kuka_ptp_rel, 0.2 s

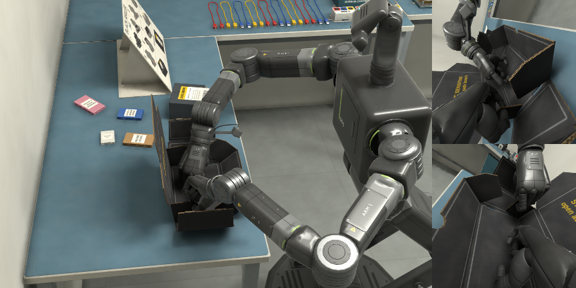R joints 76 31 -80 94 76 -55 -4, 503 -17 -1, 1 0 -100, 43 90 0, 29, tips 15 16 107, 16 78 107, 6 44 74, -10 40 66, -21 40 59. L joints 75 48 -74 105 77 -48 -43, 535 117 52, 52 2 -85, -3 100 0, 0, tips 17 -39 106, 19 -53 108, 7 -45 63, -10 -42 57, -21 -41 51. Torso joints 249. Base. Camera 616 1183 1175, -10 -76 -64, -99 12 1

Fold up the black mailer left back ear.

R: GRIP(27.2)
L: PTP_REL {A1 -0.24, A2 0.21, A3 -0.15, A4 0.60, A5 -0.92, A6 0.25, A7 0.49}
